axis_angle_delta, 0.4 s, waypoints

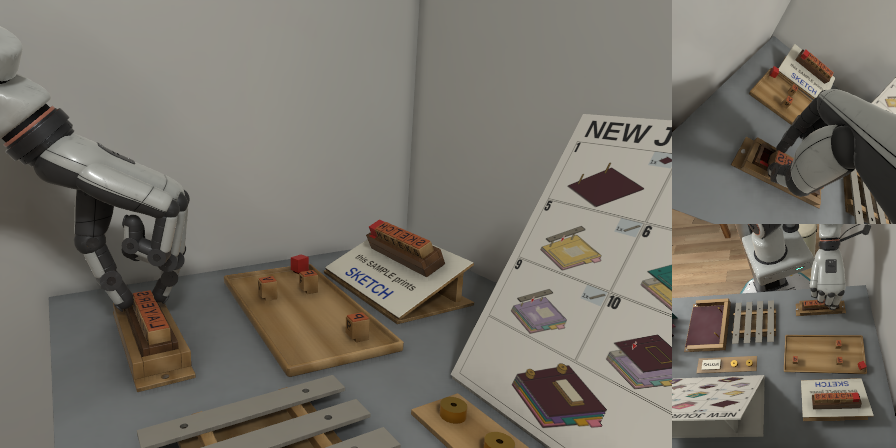R 501 102 51, 2 -1 -100, 93 -38 2, 9, tips 22 44 176, 23 84 178, 9 64 89, -14 61 79, -31 59 72. Base. Camera 223 -442 295, 72 64 -27, 66 -75 2

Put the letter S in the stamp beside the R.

position: 0.0 0.1 0.7; gripper: 2.1; thumb: 0.0 -1.0 0.0; index: -0.1 1.3 0.0; middle: 0.0 -0.3 0.5; ring: 0.0 -0.2 0.4; little: 0.1 -0.2 0.4
base: 0.0 0.0 0.0
